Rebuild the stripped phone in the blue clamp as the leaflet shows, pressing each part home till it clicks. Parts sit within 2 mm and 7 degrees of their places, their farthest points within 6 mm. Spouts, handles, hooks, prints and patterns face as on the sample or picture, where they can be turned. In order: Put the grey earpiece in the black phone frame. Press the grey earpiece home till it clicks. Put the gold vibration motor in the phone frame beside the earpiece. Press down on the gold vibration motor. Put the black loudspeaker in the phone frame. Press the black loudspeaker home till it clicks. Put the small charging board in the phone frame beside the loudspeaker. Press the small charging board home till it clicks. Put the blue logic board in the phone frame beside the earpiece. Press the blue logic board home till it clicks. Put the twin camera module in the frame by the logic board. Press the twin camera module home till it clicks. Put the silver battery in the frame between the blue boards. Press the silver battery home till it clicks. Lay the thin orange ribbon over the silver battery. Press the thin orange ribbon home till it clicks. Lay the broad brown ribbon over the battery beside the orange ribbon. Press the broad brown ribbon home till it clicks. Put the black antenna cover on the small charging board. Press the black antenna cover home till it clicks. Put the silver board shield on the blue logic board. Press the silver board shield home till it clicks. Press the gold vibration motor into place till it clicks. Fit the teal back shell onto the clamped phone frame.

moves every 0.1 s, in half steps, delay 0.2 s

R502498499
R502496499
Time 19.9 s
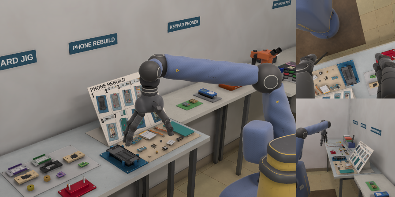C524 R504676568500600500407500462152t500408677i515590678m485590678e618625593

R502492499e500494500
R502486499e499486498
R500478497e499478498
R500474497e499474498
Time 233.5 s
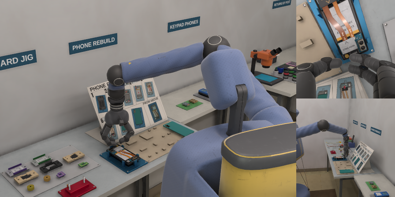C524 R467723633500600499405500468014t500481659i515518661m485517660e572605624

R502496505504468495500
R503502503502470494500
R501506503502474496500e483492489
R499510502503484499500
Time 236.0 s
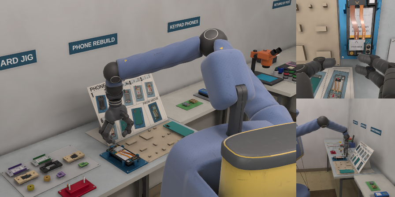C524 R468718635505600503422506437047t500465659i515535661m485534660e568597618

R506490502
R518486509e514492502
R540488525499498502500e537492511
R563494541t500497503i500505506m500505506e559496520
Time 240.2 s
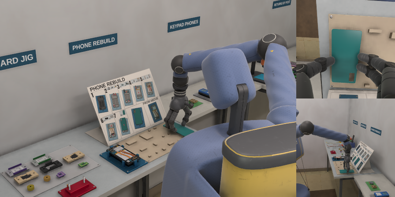C524 R542727683500600500427500432056t500461668i515539670m485540670e631604629

Rt500504499i500496499m500497499
Rm500496499
R499494497t500506498i500495499
R499492497i500495498
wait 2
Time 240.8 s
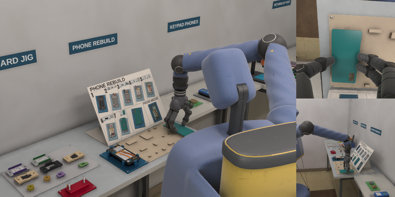C524 R542726683500600500427500432055t500461668i515539669m485539669e631604629

hold
R499484497t500507497
R496470494
R484454481
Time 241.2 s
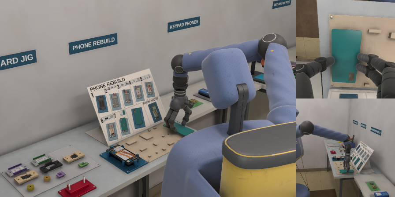C524 R543726683500600500427500432056t500461668i515539669m485539669e632604629

R468448463
R447462444e470480494
R432486429e460488499
R427498425e455498503
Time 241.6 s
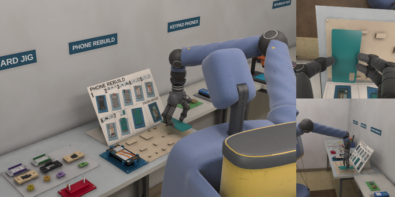C524 R537717678500600500427500432056t500461667i515539669m485539669e631600627

R427498425e454500503
R428498423
R428496421500498500500
R427496420
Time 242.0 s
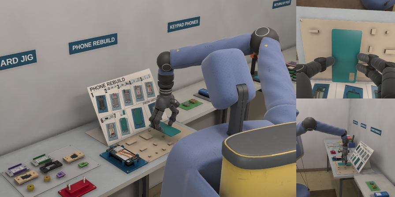C524 R522716662500600500427500432056t500461667i515539669m485539669e622597627

R426498422e444502501
R426498422e441500497
R426498422e439502497
R429498426e439504497
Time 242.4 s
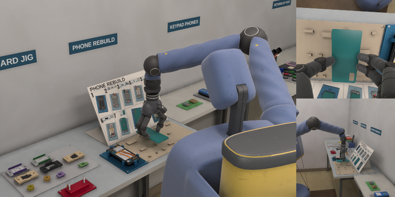C524 R506716645501600500427501431056t500461667i515539669m485539669e610597627

R428498423e435506495
R430498424e434506493
R430498424e433506490
R434502428e435508489
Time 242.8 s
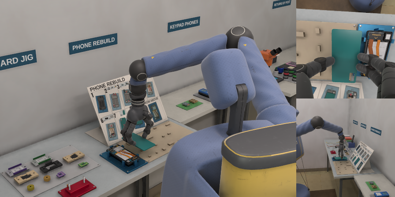C524 R490716628501600500427501431056t500461667i515539669m485539669e595596625

R441508437e441512491
R462514461
R480516479
R495510491
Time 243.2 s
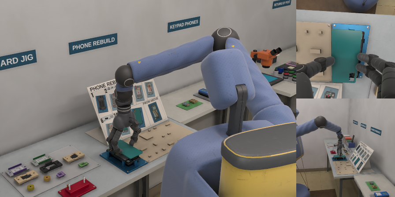C524 R476718614501600500427501431056t500461667i515539669m485539669e579597622

R500502496497498501500
hold
R499498497500500500500
hold
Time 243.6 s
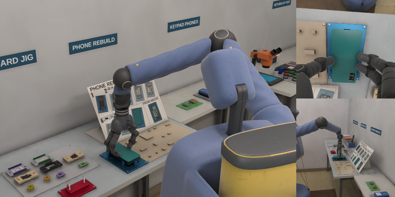C524 R475720613500600499428500431056t500461667i515539669m485539669e578599622

R499504497
R501510498
R501516498
R499516497502500501500
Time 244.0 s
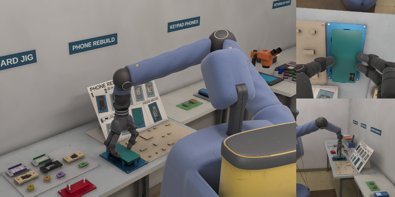C524 R475721613500600499428500431056t500461667i515539669m485539669e578599623

R499520497
R499526497m500495499
hold
hold
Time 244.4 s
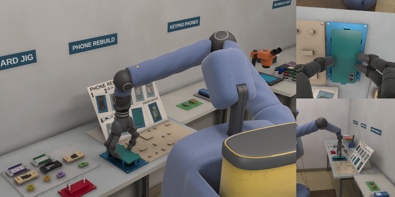C524 R475722613500600500428500431056t500460666i515539668m485539668e578600623

R501514498
R501504498t500506500i500496500m500496500
R499498497t500502500i500498500m500498500
R499492497t500499500i500500501m500500501
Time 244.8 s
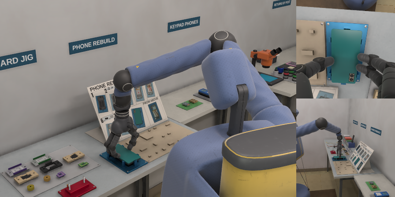C524 R475722613500600500428500431057t500460666i515539668m485539668e578601623

R499482497t500499502i500502503m500502503
R501470498t500499501i500501501m500501501e505482493
R507456503t500495507i500505508m500505508e513472490
R518442509t500489508i500513508m500508506
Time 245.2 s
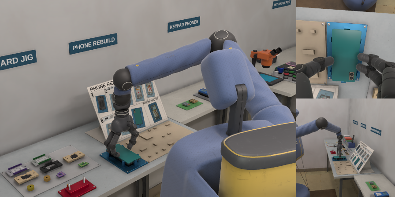C524 R475720613500600500428500431059t500459667i515540670m485540670e578600623

R532436522t500482508i500515506m500515506
R545440533i500515503m500516503e552466495
R548444537t500490502m500512502e549444481
R544452531e540444477
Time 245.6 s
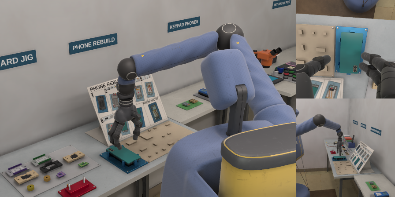C524 R480708617500600500428500431085t500445676i515553677m485551677e584592621

R531462519t500498500e528466485
R517476511
R507490505
hold
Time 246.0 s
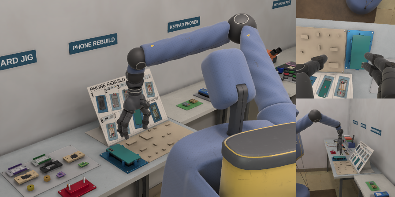C524 R489698623500600500428500431099t500438677i515560678m485560678e595581617

hold
hold
hold
hold
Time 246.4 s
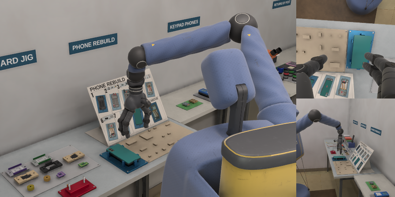C524 R489698624500600500428500431100t500438677i515560678m485560678e595581617

hold
hold
hold
hold
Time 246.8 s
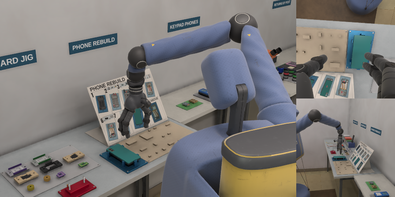C524 R489698624500600500428500431100t500438677i515560678m485560678e595581617

hold
hold
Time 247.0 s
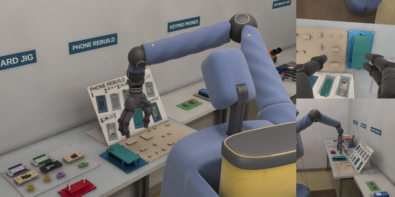C524 R489698623500600500428500431100t500438677i515560678m485560678e595581617

hold
hold
hold
hold
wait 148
done
